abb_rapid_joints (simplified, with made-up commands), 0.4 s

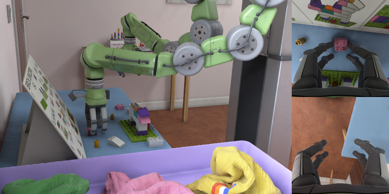R joints 62 -16 59 74 108 162 36, 261 -535 100, 0 0 -100, 99 17 0, 70, tips 18 -43 147, 18 44 147, -18 43 147, -18 -43 146. L joints -29 17 41 37 141 117 -99, 537 -53 23, 0 0 -100, 3 -100 0, 33, tips 18 24 147, 18 -25 147, -18 -25 147, -18 25 147. Torso joints 637. Base. Camera 749 996 460, -34 -90 -29, -94 35 3
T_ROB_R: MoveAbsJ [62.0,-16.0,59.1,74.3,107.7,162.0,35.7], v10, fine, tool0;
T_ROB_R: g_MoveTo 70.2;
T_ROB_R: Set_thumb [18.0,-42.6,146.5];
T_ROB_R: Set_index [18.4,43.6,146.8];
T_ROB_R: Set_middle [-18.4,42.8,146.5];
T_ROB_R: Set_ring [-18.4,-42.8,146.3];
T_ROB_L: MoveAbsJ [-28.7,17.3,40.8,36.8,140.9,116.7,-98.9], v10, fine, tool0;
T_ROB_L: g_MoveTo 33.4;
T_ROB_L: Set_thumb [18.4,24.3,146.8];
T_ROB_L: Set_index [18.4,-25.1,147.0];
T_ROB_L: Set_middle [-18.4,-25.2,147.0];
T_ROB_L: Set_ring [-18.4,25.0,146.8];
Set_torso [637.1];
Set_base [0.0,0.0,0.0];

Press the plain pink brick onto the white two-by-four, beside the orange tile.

T_ROB_R: MoveAbsJ [61.9,-16.0,59.1,74.3,107.7,162.0,35.7], v10, fine, tool0;
T_ROB_R: g_MoveTo 70.1;
T_ROB_R: Set_thumb [18.0,-42.8,146.5];
T_ROB_R: Set_index [18.4,43.3,146.8];
T_ROB_R: Set_ring [-18.4,-42.6,146.3];
T_ROB_L: MoveAbsJ [-28.8,17.5,40.3,36.9,141.3,116.0,-98.5], v10, fine, tool0;
T_ROB_L: g_MoveTo 10.8;
T_ROB_L: Set_thumb [18.4,1.7,137.9];
T_ROB_L: Set_index [18.4,8.4,132.2];
T_ROB_L: Set_middle [-18.4,6.6,133.2];
T_ROB_L: Set_ring [-18.4,-7.1,133.9];
